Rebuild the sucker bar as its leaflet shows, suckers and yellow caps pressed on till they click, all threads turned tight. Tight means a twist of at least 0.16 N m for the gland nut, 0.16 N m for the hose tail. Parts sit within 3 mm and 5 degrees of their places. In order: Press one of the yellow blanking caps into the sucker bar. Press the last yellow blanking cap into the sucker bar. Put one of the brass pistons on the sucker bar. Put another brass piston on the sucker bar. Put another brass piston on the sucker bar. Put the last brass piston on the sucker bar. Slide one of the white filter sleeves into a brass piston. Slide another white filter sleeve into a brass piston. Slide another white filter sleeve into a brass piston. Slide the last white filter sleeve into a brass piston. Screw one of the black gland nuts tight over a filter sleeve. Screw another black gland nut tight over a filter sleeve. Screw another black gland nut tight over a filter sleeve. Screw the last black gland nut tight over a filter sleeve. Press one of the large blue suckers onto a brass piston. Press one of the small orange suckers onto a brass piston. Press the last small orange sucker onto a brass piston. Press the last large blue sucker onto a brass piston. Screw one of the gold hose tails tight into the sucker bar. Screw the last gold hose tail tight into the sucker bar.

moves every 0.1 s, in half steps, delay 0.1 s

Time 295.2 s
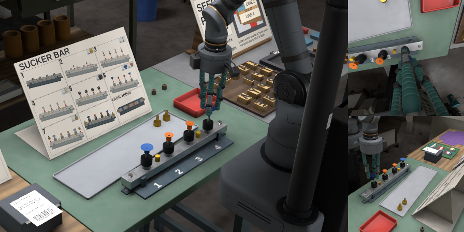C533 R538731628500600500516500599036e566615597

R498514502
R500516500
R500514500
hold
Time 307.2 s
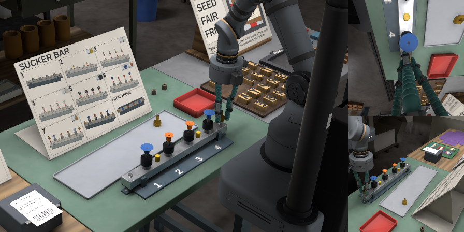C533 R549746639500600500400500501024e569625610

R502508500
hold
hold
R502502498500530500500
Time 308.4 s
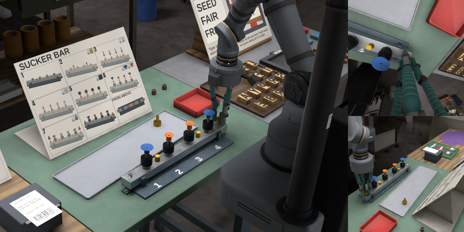C533 R549747639500600500472500596024e568626611

R502502500500606498500
R502502500500606500500
R502500500500606500500
R502500500500606498500
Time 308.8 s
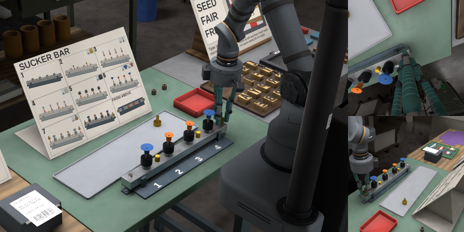C533 R549748639499600500548500588024e567625612

R502500500500608498500e500498498
R502500500500608498500
R502500500500606498500
R502500498500606498500
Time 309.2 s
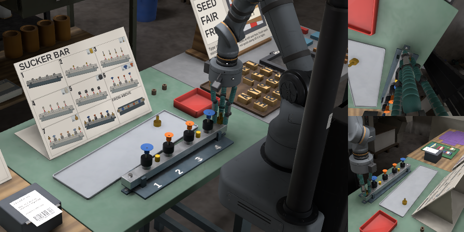C533 R549748640500600500597500526024e566625612

R502500498500604498500
R502500498500604498500
R502500498500606498500
R502500498500606500500
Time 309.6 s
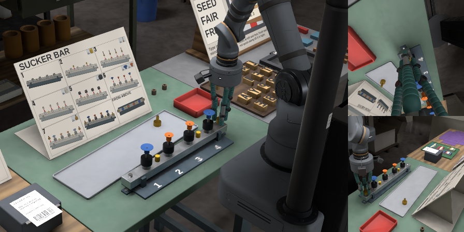C533 R549748640500600500587501451024e565624612

R502500498500606500500
R502500498498606498500
R502500498498606498500
R502500498500606500500
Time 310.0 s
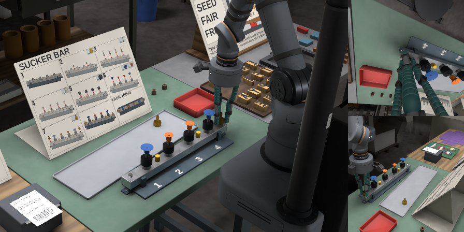C533 R549748640500600500526500403024e563623613

R502500498500606500500
R502500498498606500500
R502500498498602500500e498500502
R502500498498580500500
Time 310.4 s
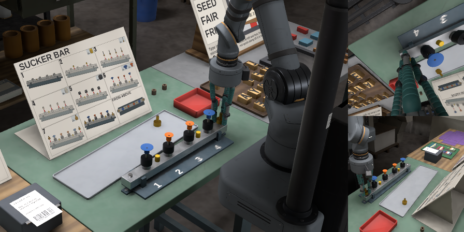C533 R549748640500600501450500414024e562622613

R502500498498556500510
R502500498498530500500
hold
hold
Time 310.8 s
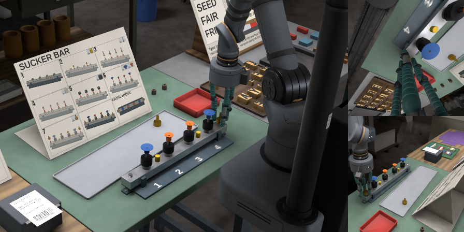C533 R549748639500600500422500437034e561622613

R498500502500494500500
R498500502500468500500
R500500500500436500500
R500500498500412500500
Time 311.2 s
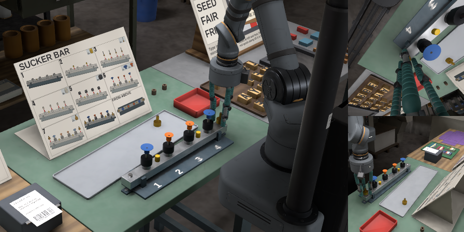C533 R549748640500600500434500425034e561623613

R500500500500398500500
R500500500500390500500
R500500500500390500500
R500500500500390502500
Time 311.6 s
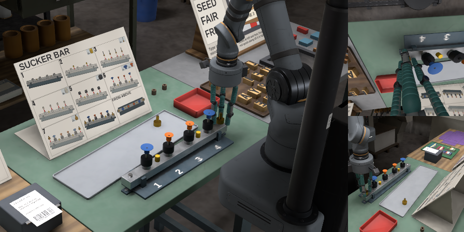C533 R549748639501600500494500400034e562623613

R500500500500388502500
R500500500500390500500e513506496
R500500500500390500500
R500500500498390500500
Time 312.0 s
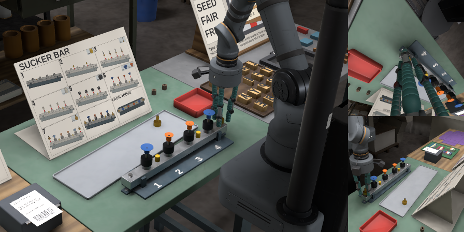C533 R549748639500600501569500428034e564624612

R500500500498390500500
R500500502500390502500
R500500500500390502500
R502500500498390500500
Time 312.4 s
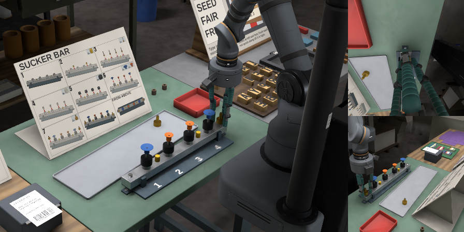C533 R549748640500600500599500512034e565624612

R500500500498390500500
R498500500500390500500
R500500500500390500500
R500500500500390500500
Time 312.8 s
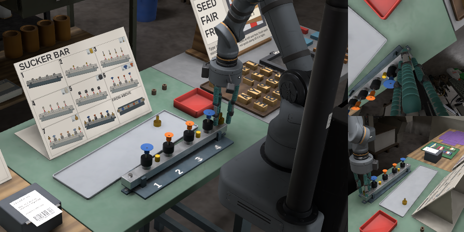C533 R549748639500600500558500581034e566625612

R500500500500388500500
R500500500498390500500
R500500500498390500500
R500500500500390500500e509506496
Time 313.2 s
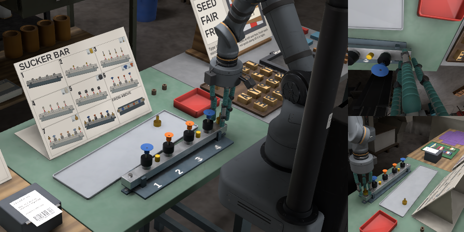C533 R549748639500600500480500598034e567625612

R500500500500390500500
R502500500500390502500
R500500500498390502500
R500500500500390500500
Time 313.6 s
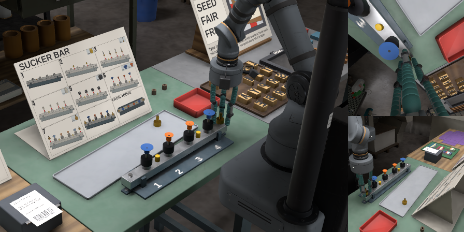C533 R549748639500600500414500551034e568626611

R500500500500394500500
R500500500500414500500
R500500500500440500500
R500500500500470500500
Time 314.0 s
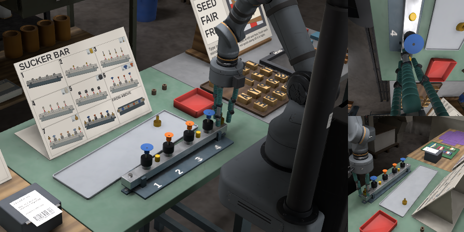C533 R549748639500600500401500484034e569626611

hold
R500500500500500500500
R500500500500500500481
hold
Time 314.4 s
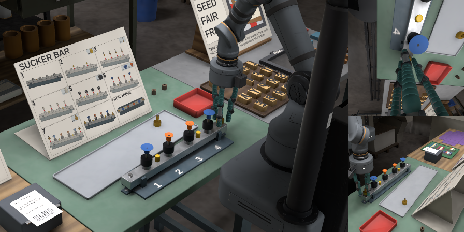C533 R549748639500600500403500476034e569626611

hold
hold
hold
hold
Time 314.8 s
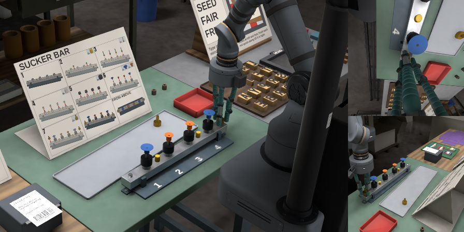C533 R549748640500600500403500476025e569626611

hold
hold
hold
hold
R502500498500532500500
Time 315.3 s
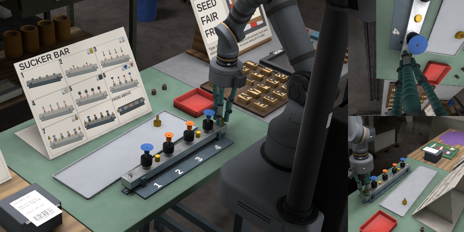C533 R549748640500600500403500476024e569626611

R502500498500566500500
R502500498498590500500
R502500498498604500500
R502500498498610500500e502500500
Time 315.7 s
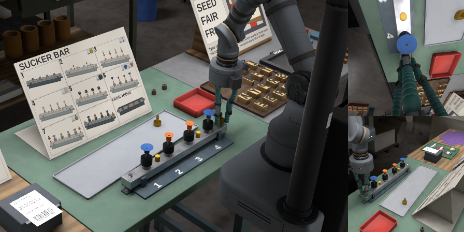C533 R549748640500600501401500517024e568626611

R502500498498610500500
R502500498500612500500
R502500498500612500500
R502500498498610500500
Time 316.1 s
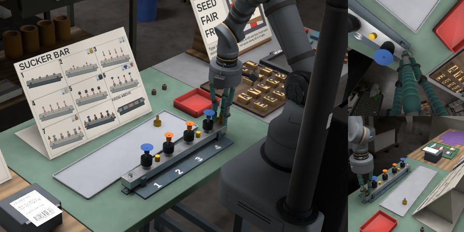C533 R549748640500600501446499584024e568626611

R502500498498610500500
R502500498500610500500
R502500498500610500500
R502500500500610500500
